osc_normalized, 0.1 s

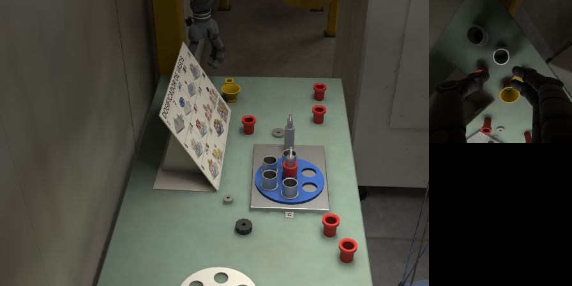R 823 -605 932, -2 1 -100, -79 -61 1, 45, tips 0 -34 176, 15 33 178, -15 33 178. Base. Camera 762 1291 2009, 2 -80 -60, -100 0 -3

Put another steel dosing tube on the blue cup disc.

[0.037, -0.041, -0.039, 0.000, 0.000, 0.000, 0.41, 0.000, 0.000, 0.000, 0.000, 0.000, 0.000, 0.000, 0.000, 0.000, 0.000, 0.000, 0.000]
